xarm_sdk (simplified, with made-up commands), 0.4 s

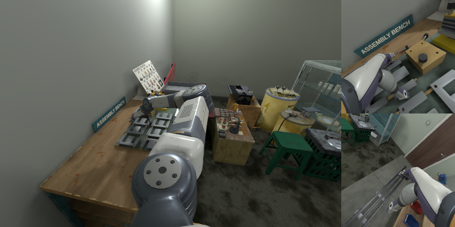R 625 1 275, 0 0 -100, 100 0 0, 96, tips 15 -12 123, 21 106 124, 4 106 125, -13 107 122, -28 104 102. L -26 883 27, 9 23 -97, 88 -48 -3, 96, tips 16 9 123, 24 -128 112, 4 -110 126, -13 -107 122, -34 -112 97. Base. Head 83 31. Camera 61 89 556, 10 85 -52, 99 -12 0
right.set_servo_cartesian([624.5, 0.9, 275.3, -180.0, 0.0, 90.0])
right.set_gripper_position(850)
right.move_thumb(14.9, -12.0, 123.1)
right.move_index(21.1, 105.6, 124.2)
right.move_middle(3.9, 106.3, 125.3)
right.move_ring(-12.5, 106.7, 121.6)
right.move_little(-28.1, 104.4, 102.2)
left.set_servo_cartesian([-25.9, 882.6, 27.3, -178.3, -14.4, 61.1])
left.set_gripper_position(850)
left.move_thumb(15.7, 9.0, 122.8)
left.move_index(24.1, -127.7, 112.5)
left.move_middle(3.8, -110.1, 126.5)
left.move_ring(-12.6, -106.9, 121.9)
left.move_little(-33.9, -111.8, 97.1)
base.move(0.0, 0.0, 0.0)
head.move(83.1, 31.5)

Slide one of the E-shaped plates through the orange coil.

right.set_servo_cartesian([624.6, 1.0, 275.3, -180.0, 0.0, 90.0])
left.set_servo_cartesian([-5.2, 877.6, 53.3, -178.6, -14.4, 61.2])
left.move_thumb(14.9, 2.6, 124.2)
left.move_index(23.4, -127.5, 112.3)
left.move_middle(3.8, -105.7, 127.5)
left.move_ring(-12.1, -102.5, 123.1)
left.move_little(-34.7, -114.6, 94.5)
base.move(0.1, 0.0, 0.0)
